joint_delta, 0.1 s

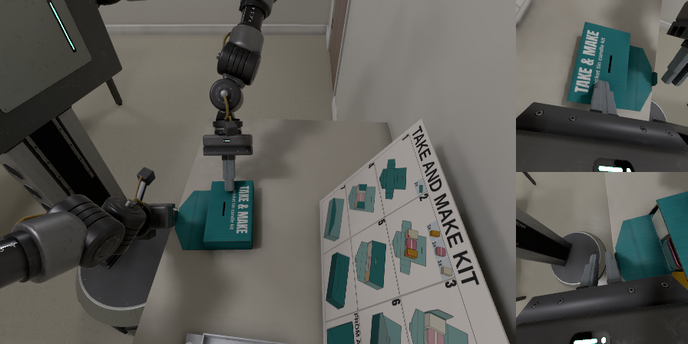R joints 88 27 -125 116 -23 6 -124, 357 -45 812, -28 60 -75, 91 42 0, 14. L joints 88 35 -122 119 -16 -22 -92, 475 73 833, 27 -61 -75, -91 -41 -1, 0. Torso joints 705. Camera 766 -302 1397, -33 58 -74, 90 44 -5

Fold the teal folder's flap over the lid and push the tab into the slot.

R496502501499499501496500 L494494498492498504500500
